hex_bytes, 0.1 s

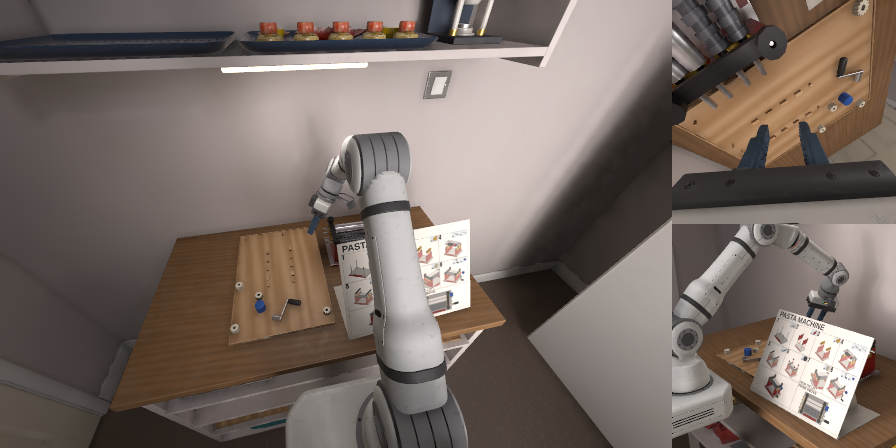R -83 582 626, -41 88 -25, -15 -34 -93, 36. Base. Camera 1608, 0 67 74, 100 0 0

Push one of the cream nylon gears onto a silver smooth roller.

7508788CA79F77A705AD4800800800
